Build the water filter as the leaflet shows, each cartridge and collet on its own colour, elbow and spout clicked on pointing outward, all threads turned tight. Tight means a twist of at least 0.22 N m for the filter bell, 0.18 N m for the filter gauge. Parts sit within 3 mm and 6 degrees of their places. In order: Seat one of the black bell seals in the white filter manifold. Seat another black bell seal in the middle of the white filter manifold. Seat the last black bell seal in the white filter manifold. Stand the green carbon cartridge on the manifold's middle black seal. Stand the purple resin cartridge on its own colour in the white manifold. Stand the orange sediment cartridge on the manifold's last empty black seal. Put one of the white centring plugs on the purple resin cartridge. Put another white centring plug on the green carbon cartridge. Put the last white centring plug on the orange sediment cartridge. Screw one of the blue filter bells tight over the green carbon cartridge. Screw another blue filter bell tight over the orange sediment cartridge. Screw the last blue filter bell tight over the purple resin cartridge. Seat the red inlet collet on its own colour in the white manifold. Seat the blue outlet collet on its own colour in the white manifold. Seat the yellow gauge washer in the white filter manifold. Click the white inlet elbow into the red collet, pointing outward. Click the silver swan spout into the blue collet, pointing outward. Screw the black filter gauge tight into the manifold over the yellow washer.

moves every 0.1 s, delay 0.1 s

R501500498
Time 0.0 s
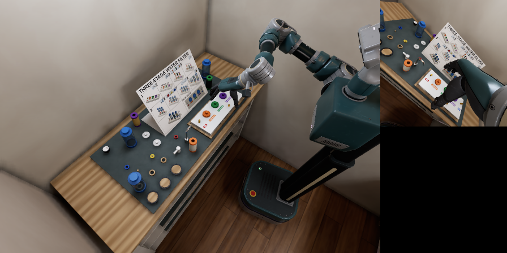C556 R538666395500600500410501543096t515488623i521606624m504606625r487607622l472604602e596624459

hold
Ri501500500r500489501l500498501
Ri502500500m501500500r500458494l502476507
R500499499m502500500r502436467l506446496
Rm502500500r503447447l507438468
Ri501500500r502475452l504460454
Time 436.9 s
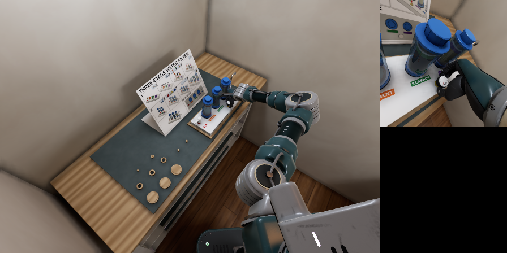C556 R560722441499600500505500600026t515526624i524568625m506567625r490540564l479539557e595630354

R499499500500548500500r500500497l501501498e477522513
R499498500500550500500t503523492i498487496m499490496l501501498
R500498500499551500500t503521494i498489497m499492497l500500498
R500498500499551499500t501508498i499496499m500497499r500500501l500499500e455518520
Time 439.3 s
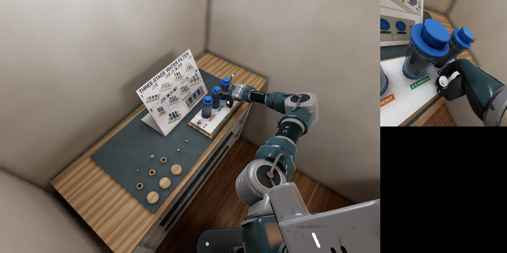C556 R560722441500600500514500599025t514527624i524568625m506566624r490540563l479539557e595632354

R499498500500550499500t505528490l501501498e471521516
R499498500500551499500t505528490
R499498500499551499500t502514496i499494498m500495498
R500498500499551500500t501500500i500501500m499500500r500500501l500499501
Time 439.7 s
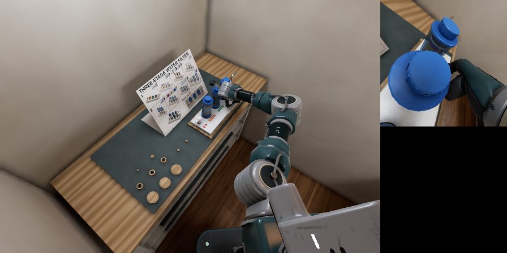C556 R559722441500600500573500569025t513526624i524568625m506566624r490540561l479540555e586639359

R500498500500539500500t501499500i500502500m500501500
R500498499500520499500t501499500i500503500m500502500
R500498499500506499500t502499500i500503500m500503500l500500501
Rt502499500i500504500m500504500
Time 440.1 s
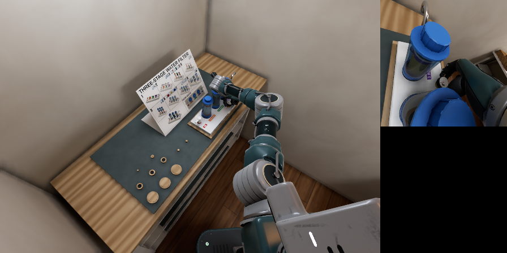C556 R559722442500600500595500531031t512522624i524570625m506568625r490540562l479539556e573643364

Rt502498500i500502500m500503500
R500499498500495500500
R500500498500478500500t501499499
R500500498500461500500t500499500m500501500r500500501l500500501
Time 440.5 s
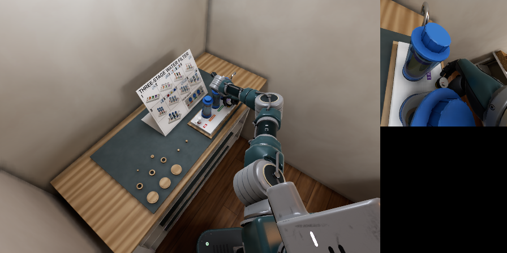C556 R559722442500600500594500535036t514520624i524572625m506571625r490540562l479539557e573643364

R501499498500452500500i500501500m500502500r500500502l500500502
R500498498501450500500t501500501
R499499498501449501500r500500502
R499500498501450501500m500501501r500500502l500500501
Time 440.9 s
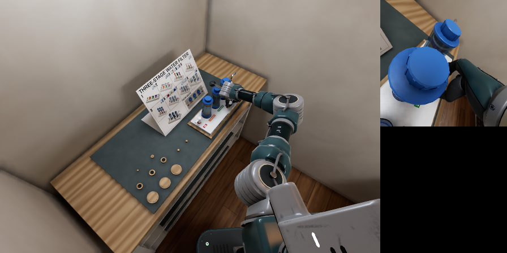C556 R560722442501600500554500584038t514520624i524573625m506573625r490540564l478539558e587638359

R499500499500454500500i500500501
R499500498500457500500
R499499499501468501500t500507500i500496501m500495500e499483503
R500498500502484501500t500512500i500490500m500489500
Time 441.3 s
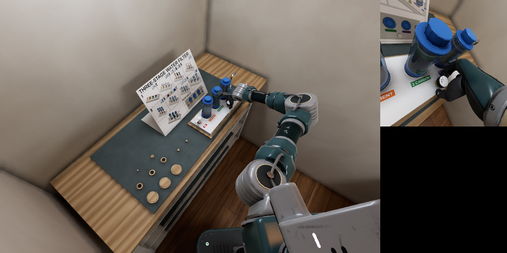C556 R560723441501600499494501600038t515520625i524573626m506574626r490540566l478539559e595632354

Rt500513500i500486500m500488500
R499499498500500500500t500503499i500497499m500499499
R499500498499508500500t501515495i499494497m500498497r500500499l501500499e500510498
R498500498499522500500t503527490i498489495m500492495r500500497l501500497
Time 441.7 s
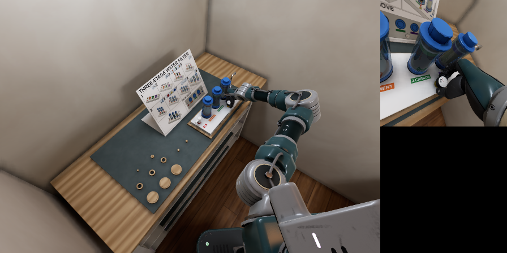C556 R560722442500600500489500599028t515525625i524568626m506567625r490540565l478539559e595630354

R498498499500534500500t504532488i497485495m500488495
R498497500501543500500r500500497
R498497500500548500500t505531488i497483495m499487495r500500497l500500498e478522512
R499497500500551499500m499488496l501501498
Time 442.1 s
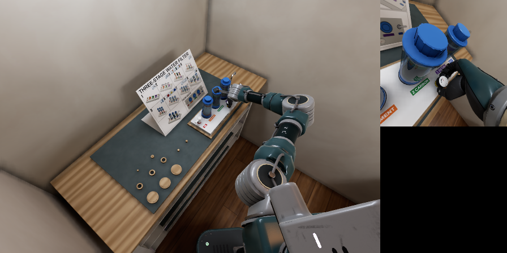C556 R560722441499600500534500594025t514527624i524568625m506566624r490540562l479539556e593635355

R499497500500551499500t505526491i498487496m500491496l500500498
R499497500500551499500t502510498i499495499m501497499r500500501l500500501
R499497500500549500500t501500500i500501500m501501500
R499497500500534500500t501499500i500502500m500502500
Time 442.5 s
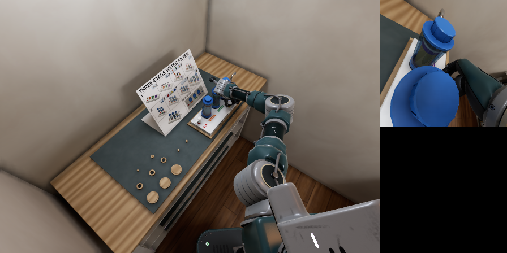C556 R559723441499600500586500551026t512525624i524567625m506566624r491540561l479540555e581641361

R499497500500514499500t502499500i500503500m500502500
R500498499500486499500t502499500i500503500m500502500
R501499499500465500500t501496500i500505500m500505500r500500501
R501499497500453500500t502495499i500503500m500506500r500500502l500500502
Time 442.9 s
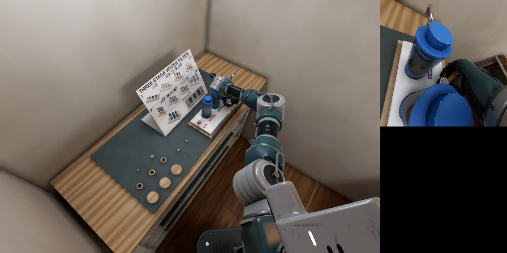C556 R559722442500600500589500545032t514523625i524571625m506569625r491540562l479540556e575643364

R500499498501450500500m500504500e536492482
R499499498501448500500t501499500r500500502l500499502
R499500499501449500500t500501500r500500502l500500502
R499500499500453500500
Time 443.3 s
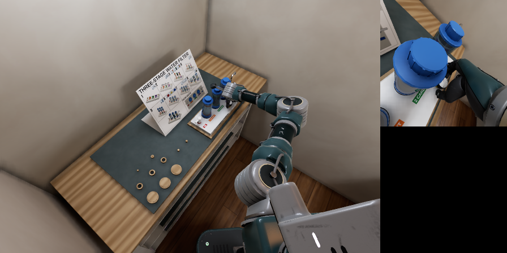C556 R560722442500600500541500591040t515519624i524573625m506574625r491540564l479539558e590638357

R498500498500457501500t500501500e508483497
R499499499501465501500t500504500i500496500m500497500r499500501e499477504
R500498499502480501500t500510500i500490500m500491500
Rt500511500i500488500m500489501
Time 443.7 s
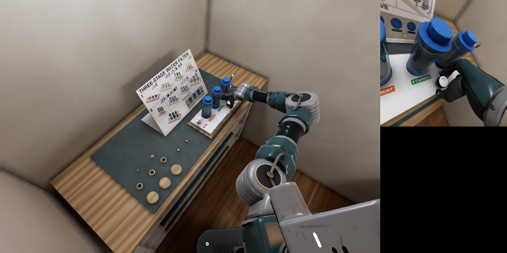C556 R560722442500600500488500599036t515521624i524571625m506573625r490540566l478540559e595631354

Rt500504501i500489500m500489501
R499500498499506500500t501503499i499497499m500501500
R499501498499519499500t502516495i498492497m500497497r500500498l501500498e497512500
R499501497499532499500t503529490i497488495m500492494r500500497
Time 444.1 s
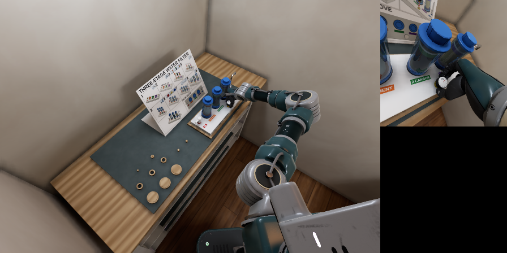C556 R560722442500600500491500600028t514523625i524567626m506567626r490540566l478540559e595629355

R499499498500542500500t504531488i498484494m500488494l501500497
R499499500500547500500t504531489i498481494m500486495r500500497e479520511
R499499500500550500500t504527491i498483495m499488496r500500497l501500498
R499499500500551499500t504527491i497485495m499489496l500500498e463521518
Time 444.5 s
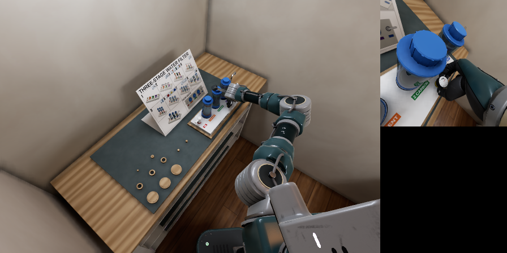C556 R559722442499600500547500588025t513526624i525566625m507566624r490540562l479540556e592636356

R499499500499551499500t503513497i498494498m500495498r500501500l500500499
R499499499499550500500t501500500i500501500m501501500r500500502l500500501
R499498499499537500500t501500500i500502500m501502500r500500502
R499498499500518500500t502499500i500503500m500502500
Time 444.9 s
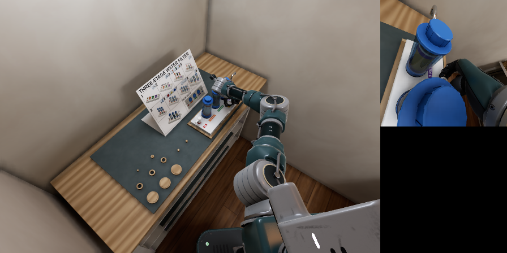C556 R559722442499600500592500539028t512524624i525567625m507567625r490540562l479540556e577643362

R500498499500505500500t502499500i500503500m500502500
Rt501497499i500504500m500503499
Rt502497500i500505500m500505500r500500502l500500502
Rt502497500i499504500
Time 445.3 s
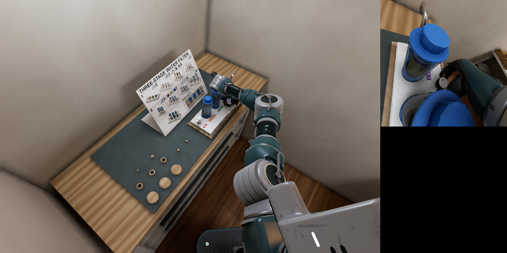C556 R560722442500600500595500531034t513521624i525571625m507570624r490540563l479540556e573644364

R499500498500494500500t502499500i499502500r500500502
R499500498500477500500r500500502l500500501
R500500498500460500500t500501500
R501499498501451500500
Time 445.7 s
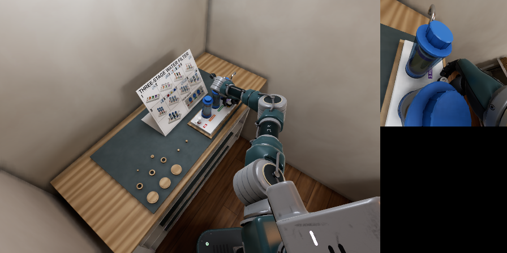C556 R559722442500600500588500548039t515519624i524574625m507573625r490540566l478540559e576643363

R500499498501449500500l501499501
R499499499501449500500
R498499499501450500500
R499499499501454500500
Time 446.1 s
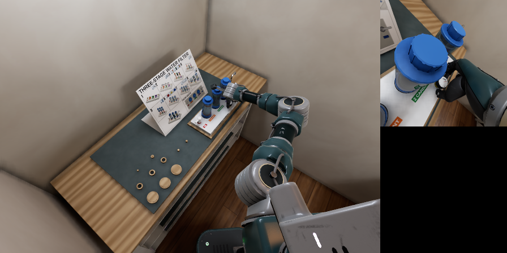C556 R560722442500600500537500593038t515520624i524574625m506573625r490540566l479539560e591638356

R498500498500458501500e504479501
R499499499501470501500t500505500i500494500m500495500e496478507
R499498500501485501500t500511500i500488500m500489500
R499499499501496500500t500511500i500488500m500489500
